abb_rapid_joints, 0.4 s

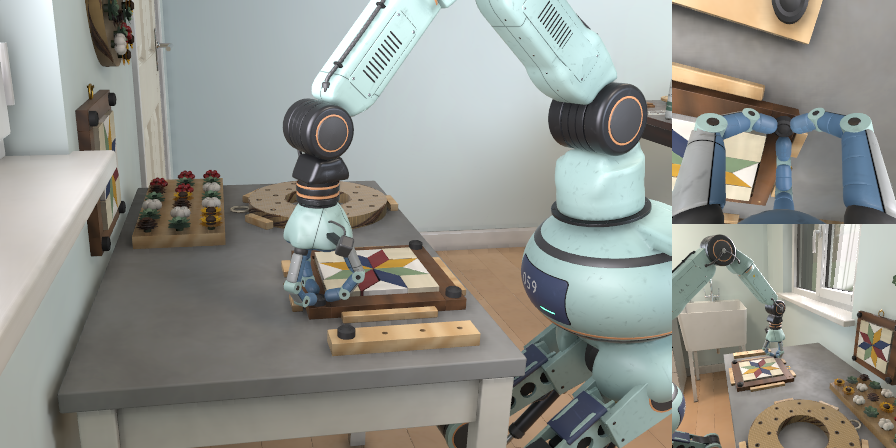R joints -13 30 98 -4 41 38, 475 118 23, -1 -1 -100, 93 -36 -1, 18, tips 0 -17 131, 15 8 131, -16 9 131. Torso joints 167. Base. Camera 698 997 443, -26 -91 -32, -96 27 1
MoveAbsJ [-13.3,30.3,98.1,-4.2,41.5,37.6], vmax, fine, tool0;
g_MoveTo 18.5;
Set_thumb [0.0,-17.1,130.9];
Set_index [14.8,8.1,130.8];
Set_middle [-15.6,8.5,130.9];
Set_torso [167.1];
Set_base [0.0,0.0,0.0];

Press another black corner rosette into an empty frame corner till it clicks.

MoveAbsJ [-13.4,29.7,98.1,-4.1,42.1,37.6], vmax, fine, tool0;
g_MoveTo 3.4;
Set_thumb [0.0,-3.2,122.6];
Set_index [-2.8,-2.1,117.8];
Set_middle [1.6,-1.4,117.9];
Set_base [0.1,0.0,0.0];
